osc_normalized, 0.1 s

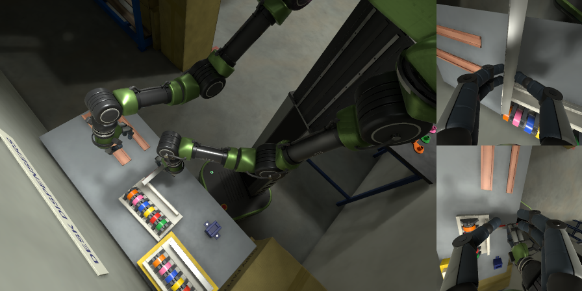R 640 -86 1116, -27 -25 -93, -72 -59 37, 27, tips 0 -23 146, 12 21 146, -12 22 147. L 515 -18 948, 23 -35 -91, -44 80 -41, 14, tips 0 17 144, 12 -15 146, -12 -15 146. Base. Camera 577 347 1916, -29 -36 -89, -93 33 17

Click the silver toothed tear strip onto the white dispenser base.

[0.000, 0.000, 0.000, 0.000, 0.000, 0.000, 0.56, 0.000, 0.000, 0.000, 0.000, 0.000, 0.000, 0.000, 0.000, 0.000, 0.020, 0.033, 0.000, 0.010, 0.000, -0.105, 1.00, 0.000, 0.000, 0.000, 0.000, 0.000, 0.000, 0.000, 0.000, 0.000, 0.000, 0.000, 0.000]
